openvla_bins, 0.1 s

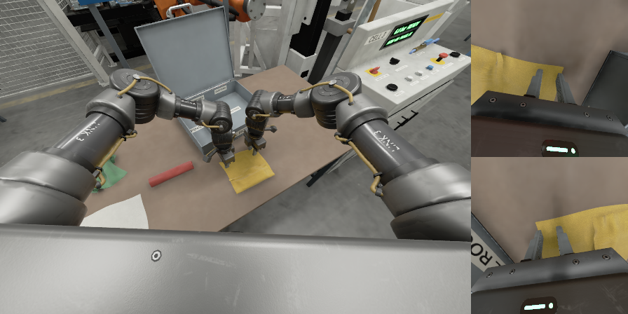R 85 -32 798, 0 53 85, 50 73 -46, 27. L -49 27 761, 0 53 85, -51 -73 45, 27. Base. Head 2 58. Camera 1493, 0 -53 -85

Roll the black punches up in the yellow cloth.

128 128 128 128 128 128 46 128 129 128 128 128 128 46 128 128 128 128 128
